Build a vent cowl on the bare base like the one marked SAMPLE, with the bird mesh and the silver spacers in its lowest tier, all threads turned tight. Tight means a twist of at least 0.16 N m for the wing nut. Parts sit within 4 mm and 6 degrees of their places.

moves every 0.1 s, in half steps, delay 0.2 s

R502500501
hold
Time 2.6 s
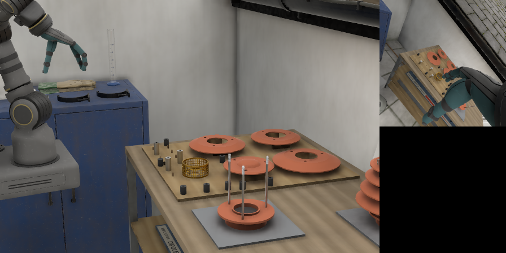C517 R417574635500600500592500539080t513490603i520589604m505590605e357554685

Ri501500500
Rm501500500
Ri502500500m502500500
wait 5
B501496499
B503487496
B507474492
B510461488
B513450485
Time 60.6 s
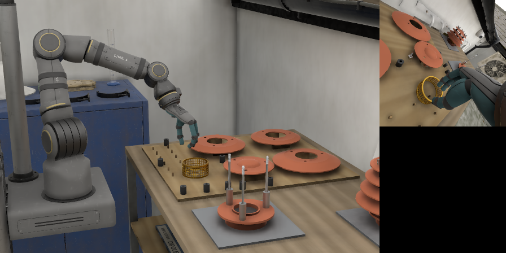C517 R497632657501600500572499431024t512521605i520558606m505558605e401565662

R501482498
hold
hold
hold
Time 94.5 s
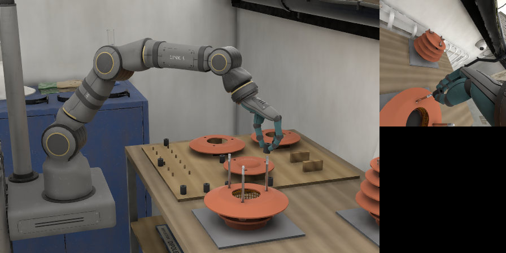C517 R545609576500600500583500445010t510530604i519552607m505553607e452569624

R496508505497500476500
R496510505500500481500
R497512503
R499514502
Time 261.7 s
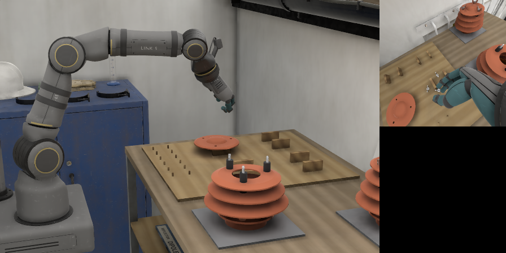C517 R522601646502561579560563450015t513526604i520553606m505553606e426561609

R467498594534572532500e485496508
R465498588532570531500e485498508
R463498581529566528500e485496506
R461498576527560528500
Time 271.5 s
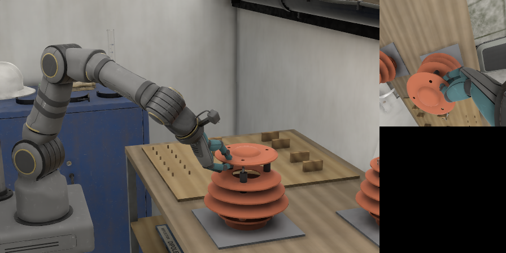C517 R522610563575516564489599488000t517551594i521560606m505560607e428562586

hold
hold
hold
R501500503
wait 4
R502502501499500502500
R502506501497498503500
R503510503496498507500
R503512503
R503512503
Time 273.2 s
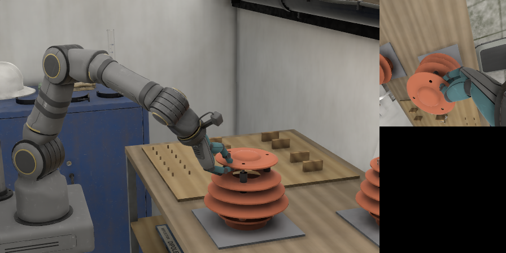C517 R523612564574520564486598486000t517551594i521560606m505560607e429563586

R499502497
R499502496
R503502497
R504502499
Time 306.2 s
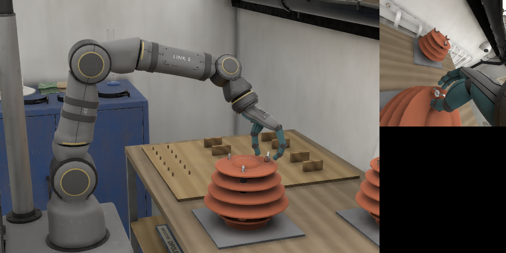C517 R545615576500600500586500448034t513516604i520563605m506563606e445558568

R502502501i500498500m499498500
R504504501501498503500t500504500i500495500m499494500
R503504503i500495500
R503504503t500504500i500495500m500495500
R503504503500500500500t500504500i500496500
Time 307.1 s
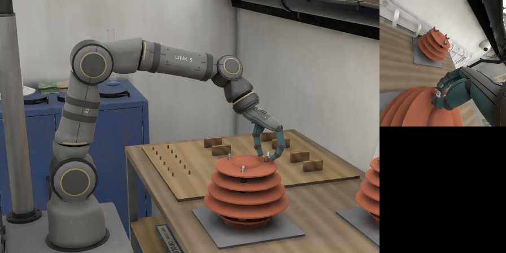C517 R545616577500600500585501448022t513521604i520556605m505556606e447558568

Ri500501500m500501500
R501502498
hold
hold
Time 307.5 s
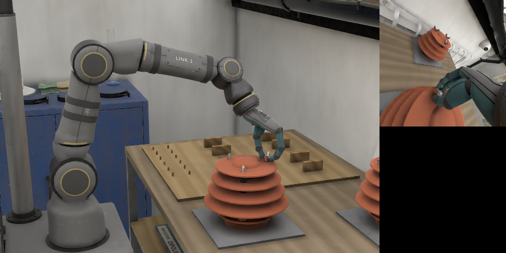C517 R546617577500600500585500447017t513524604i520553605m505554605e447558569

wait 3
R500500500500512500500t500501500m500499500
R503500499500534500500t500507499i500497499m500496499
R503500499499568502500t500502500i500498500m500498500
R503500497499600502500t500505499i500497499m500498499
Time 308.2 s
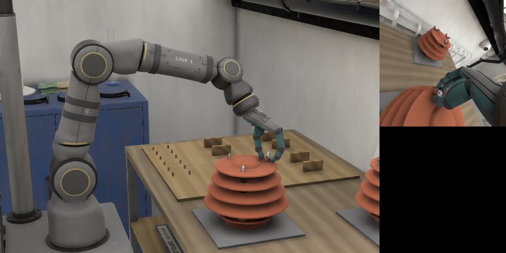C517 R545617577500600500585500447019t513523604i520555605m505555605e447558569

R503500497500624500500t501512497i499494499m500494498
R503500497498636499500t500499500i500501500m500499500
R502500494498642499500t500503499i500499500m500498500
R502500494498644499500t501507498i500499500m500496499
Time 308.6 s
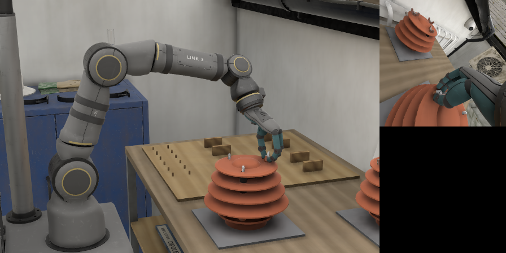C517 R546617577499600501554502416011t513528604i520551604m505552604e455561573

R499500497497620501500t502508498m500497499
R499500497499578502500m500497499
R499500497499538502500t504504499i500501500
R499500497500514500500t504502500m499497499
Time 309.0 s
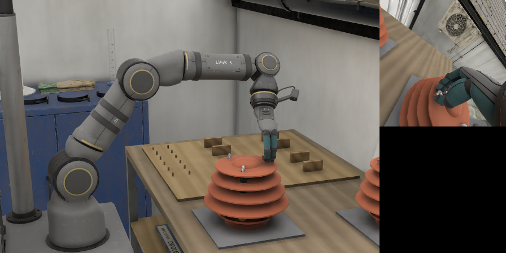C517 R546617576500600501483501402010t511528604i519550604m506552605e473572580

Rt504501500i500502501m499498499
Rt503501500i500502501
hold
R500500500500494500500t501501500m500499500
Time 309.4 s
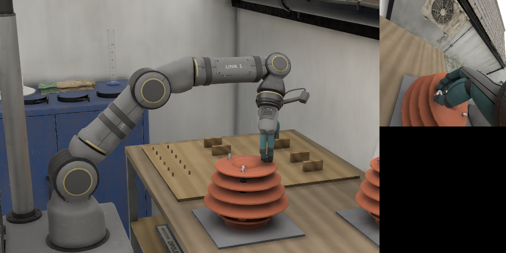C517 R546617576500600500466500406012t512527604i519551605m506553605e477576581

R500500500500484500500t500501500i500499499m500500501
R500500500500474500500t500499500i500500499m500501500
R500498500500466500500t500498500i500501500m500502500
R501490498500470500500t500497500i500503500m500503499
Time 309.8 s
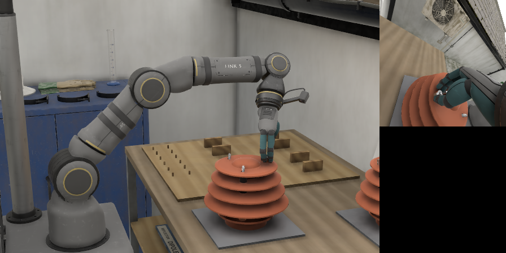C517 R546617576500600500469500405013t511527604i519552605m506553605e476576581

R501476498t500496500i500504500m500504500
R501466498500490500500t501491500i500509500m500508500
R501462498
R500468500500476500500i501507501
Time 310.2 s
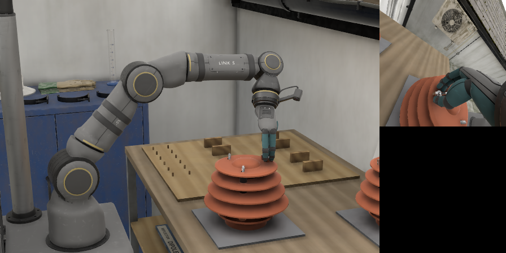C517 R546616576500600500484500401018t511524604i519553605m506556605e472572580

R501480498500436500500
R500490500502396501500
R498496499500370500500
R498498499500360500500
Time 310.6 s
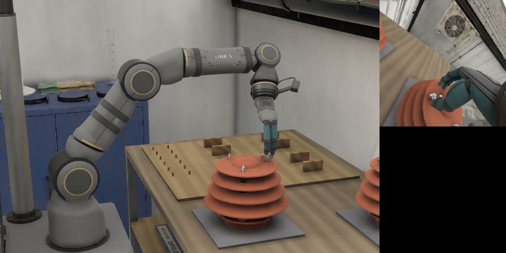C517 R546611576500600500495500400033t512517604i520562605m506562605e470570579

R498500499500356500500
R500500500500354500500
R500498500501354498500
R500498500501358498500
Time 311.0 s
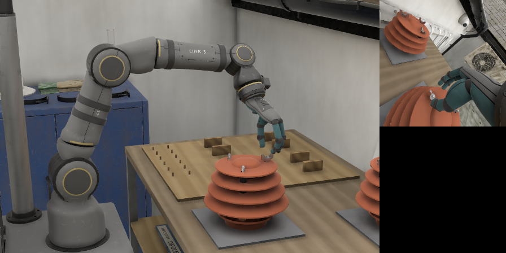C517 R546611576499600501562501421033t512516604i520562606m506562605e453560572

R503496499501362496500
R503496497501366496500
R506496496501366496500
R505496497501364496500
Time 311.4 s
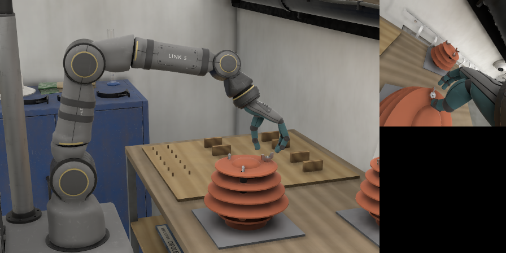C517 R545611576497600500599503486033t512516604i520562606m506562605e443557566

R506498500503358497500
R506498502503354497500
R504498501503352499500
R502498501503352499500
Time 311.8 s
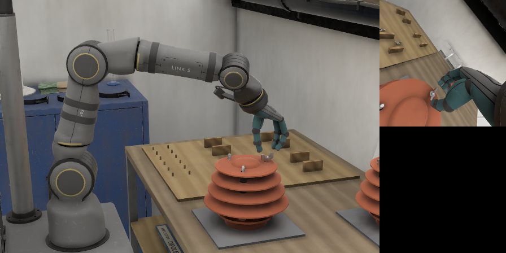C517 R545611576498600498584502555033t512516604i520562606m506562605e448558565

R501500498503354499500
R501504498502368501500
R499512497502408501500
R496522499502448501500
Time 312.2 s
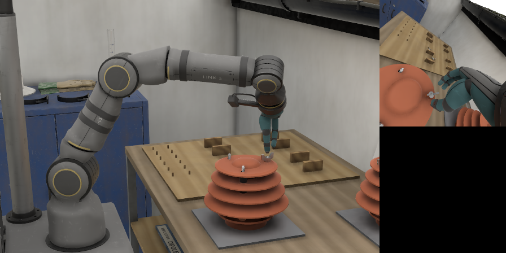C517 R546610576500600499520501598033t512516604i520562606m506562605e466566561

R494524498
R494524498
hold
hold
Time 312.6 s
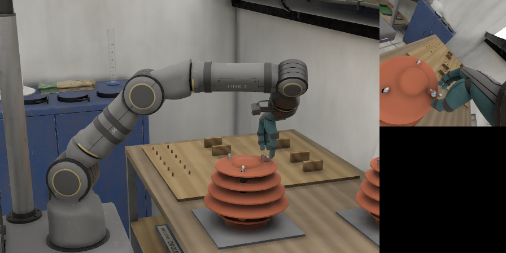C517 R545613576501600500480500598033t512516604i520562606m506562605e476574560

hold
R500500500
hold
hold
hold
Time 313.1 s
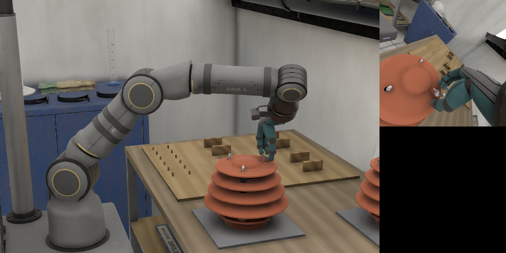C517 R545615576501600500480500598033t512516604i520562606m506562605e476573560

R498500499499496502500t501504500i500495500m500496500
R498502499499490502500t501505500i500494500m500495500
R496502499499486502500i500494500m500495500
R496502499500486500500t500504500i500496500m500496500
R496504499t500499500i500498500m500499500
R498506499502494501500t500506499i499496499m500496499
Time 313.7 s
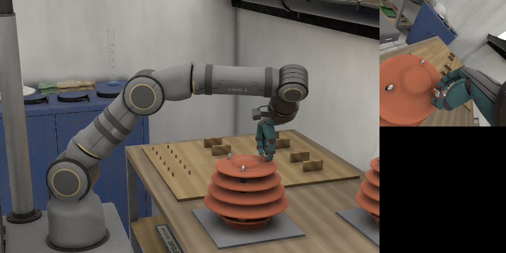C517 R545615576500600500476500597025t513520604i520557606m506558605e477574560

R500508500t500501500i500499500m500499500
R500508500t500503499i500498499m500498499
R500506500t501508498i499496499m500496499
Rt500500501i500501500m500501500
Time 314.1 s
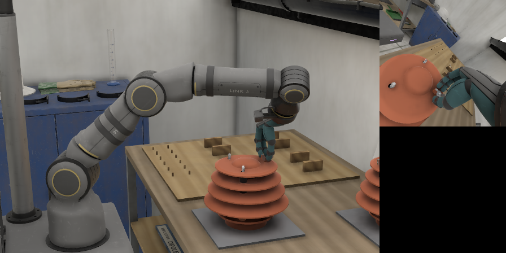C517 R544616576500600500472500596018t513524604i520554605m506555605e477575560

Rm500501501
hold
hold
hold
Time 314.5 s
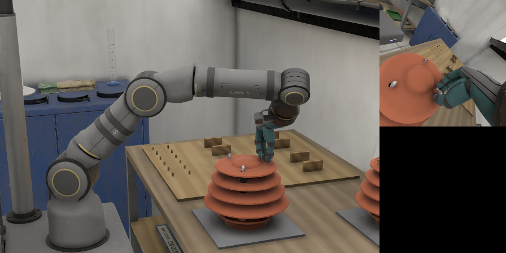C517 R544617576499600500472499596016t513525604i520553605m506554605e477575560

R500500500500512500500t500503499m500499499
R502500501500534500500t500508498i500497499m500497499
R501500503500568500500t500503500i499500500m500499500
R501498503498600499500t500506498i499497499m500497499
R499498504500624500500t501511496i499495499m500495498
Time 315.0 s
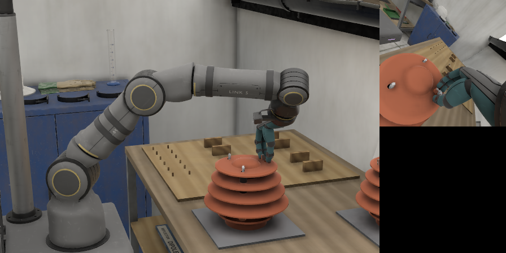C517 R544617576500600500476500597015t513526604i520554605m506554605e476573560

R499498504500636500500t501513496m499494498
R501498504500642500500t502510497m499496499
R503498503500642500500i500499500
R503500503500640500500t503508498i500501500
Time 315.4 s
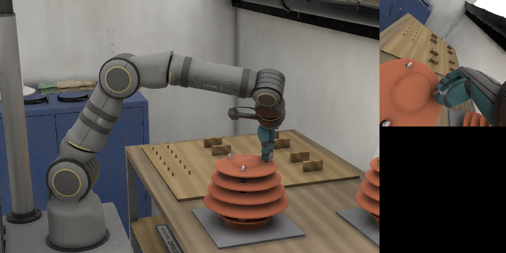C517 R544617576499600500534500594010t512528603i519549604m506553604e462564562

R504500501501636498500t504506499m500496499
R506500502501630498500t504504500i501502501m500497499
R506500500501624496500t505502500i501502501
R508500501501608496500t505501500i501502501m499496499
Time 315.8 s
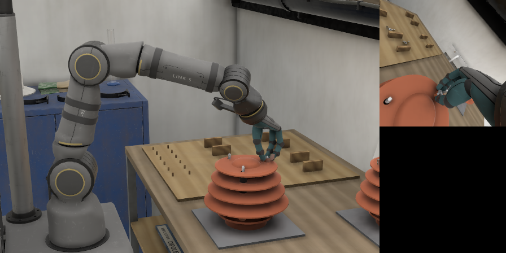C517 R544617577498600500589502546010t510529603i519549604m506554605e446558565

R507498498499584496500t506501500i500502500m499497499
R507500498499562497500t504501500i500501500m499496499
R505500497500548500500t505501500
R503500497500540500500
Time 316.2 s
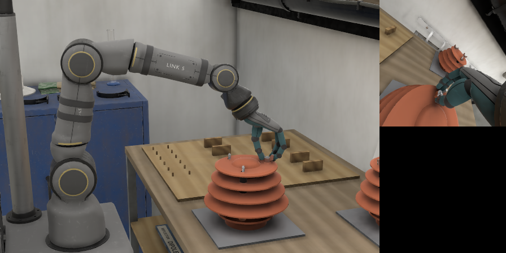C517 R545617577500600501599501489014t508527604i520552605m506555605e442557566

R503500497500538500500
R501500496500536500500t507503500
R501500496500538500500t507504500
R502500494500536500500i500499500
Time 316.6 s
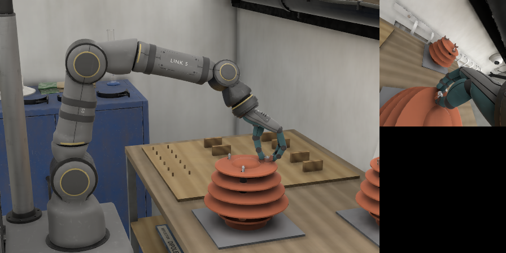C517 R546617578500600501594500466015t506526604i520552605m507555605e444558567

R501500496500538500500
R501500496500536500500
R501500498500492500500t508503500
Ri500501500
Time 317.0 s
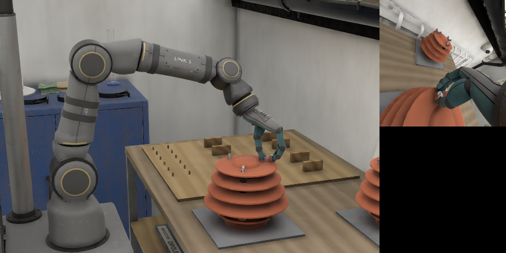C517 R546617577501600501586500449014t505526604i520552605m507555606e446558568

hold
hold
hold
R501500498500508500500t507502500
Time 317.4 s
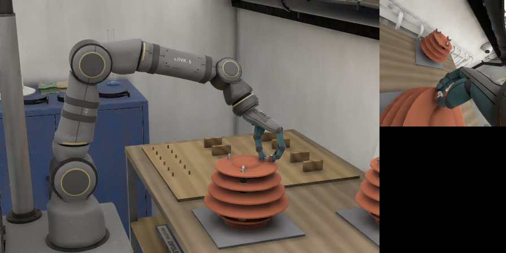C517 R546617577501600501588500452014t506526604i520552605m507554606e446558568

R501500498500526500500
R503500497500546500500
R503500497500564500500t507503500
R504500495500572500500t508504500i500499500
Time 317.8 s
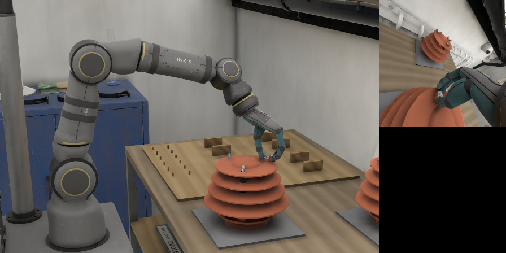C517 R546617577501600501587500450015t506526604i520552605m507555606e446558568

R501500496500574500500
R501500496500566500500
R501500496500552500500
R501500496500538500500t509503500i500501500
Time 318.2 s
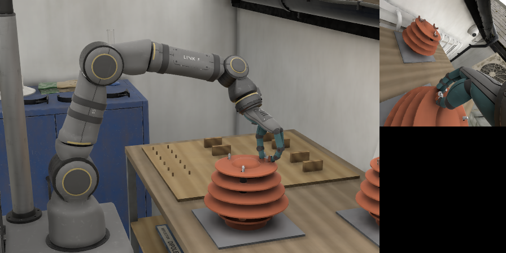C517 R546617577501600501565500424015t504525604i520552605m507555606e452560571

R499500496499528502500m498497499
R499500497499524502500t510502500
R501498498500496500500
hold
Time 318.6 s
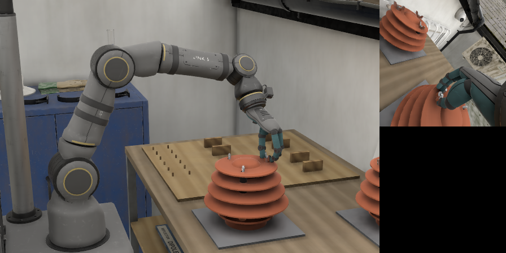C517 R547617577501600500545500411016t502525603i520552605m507555606e457562574

hold
Rt510503501
hold
R500500500500500500500
